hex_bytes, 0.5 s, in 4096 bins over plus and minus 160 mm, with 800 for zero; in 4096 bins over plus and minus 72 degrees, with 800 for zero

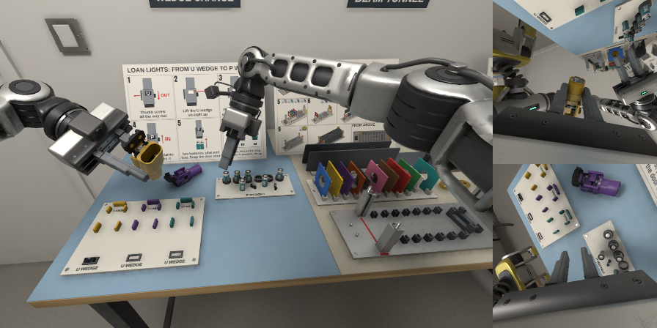R -46 280 388, -33 90 -28, 17 35 92, 24. L -165 211 280, 87 42 -25, 40 -33 85, 28. Base. Camera 397, 0 59 80, 100 0 0

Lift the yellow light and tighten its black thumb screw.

888AB08E7642644647C928757C96175BC5CA600FFE800800800
